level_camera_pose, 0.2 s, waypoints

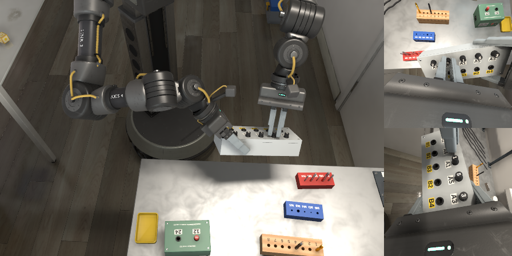R 132 740 449, 70 63 -32, 12 -56 -82, 90. L 221 698 456, -8 82 -56, -96 9 27, 11. Camera 898, 0 83 56, 100 0 0
R533685362570563468512444418090 L555674364492582444404509527011

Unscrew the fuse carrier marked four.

R533684362571563468512445417080 L555675364492582444404479483000
